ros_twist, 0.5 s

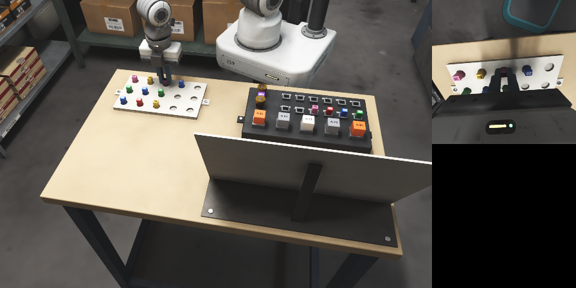R 399 -141 31, 0 0 -100, -37 93 0, 13. Base. Camera 1002 433 679, -54 -36 -76, -53 85 -2

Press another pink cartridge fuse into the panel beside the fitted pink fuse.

twist: {linear: {x: -0.008, y: 0.052, z: 0.074}, angular: {x: 0.00, y: 0.00, z: 0.00}}
gripper: {position: 0.000}
cmd_vel: {linear: {x: 0.000, y: 0.000}, angular: {z: 0.000}}
